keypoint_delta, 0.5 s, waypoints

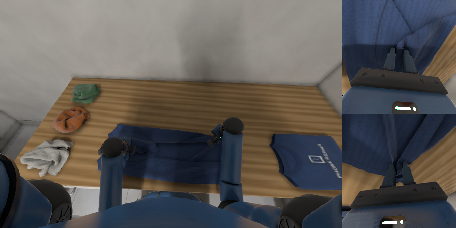R 254 702 334, 0 98 21, -69 -15 71, 22. L -211 699 269, 1 95 32, 6 -32 95, 23. Base. Head 3 54. Camera 1531, 0 81 58, 100 0 0

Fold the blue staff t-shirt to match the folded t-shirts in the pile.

R513500475510502491492499509 L498497485500510482500504461 B500500500 E500500
